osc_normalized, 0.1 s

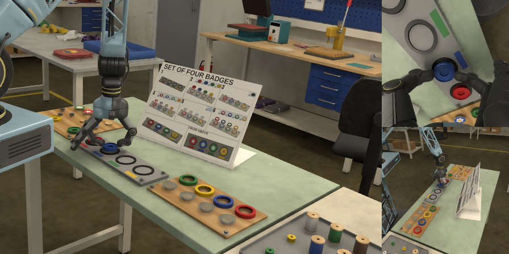R 611 75 25, 0 0 -100, -61 79 0, 42, tips 0 -36 158, 30 113 166, 0 30 160, -30 114 166. Camera -482 -787 615, 83 43 -34, 49 -87 9

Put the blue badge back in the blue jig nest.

[-0.004, -0.001, -0.007, 0.000, 0.000, 0.000, 0.47, 0.000, 0.000, 0.000, 0.000, 0.000, 0.000, 0.000, 0.000, 0.000, 0.000, 0.000, 0.000]
